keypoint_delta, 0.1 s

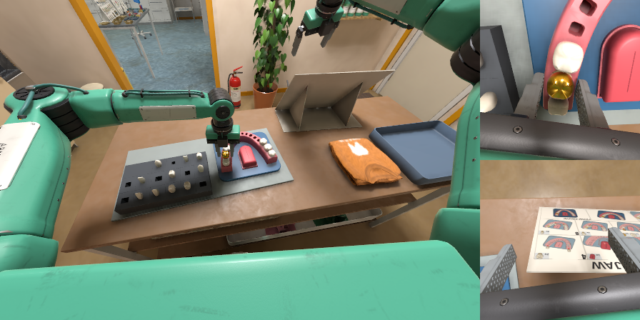R 260 208 706, 2 91 42, 95 -15 28, 110. L -56 467 405, 0 100 -1, 100 0 0, 38. Base. Camera 549, 0 78 62, 100 0 0

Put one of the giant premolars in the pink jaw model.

R500500500 L498490500506500500494500500 B500500500
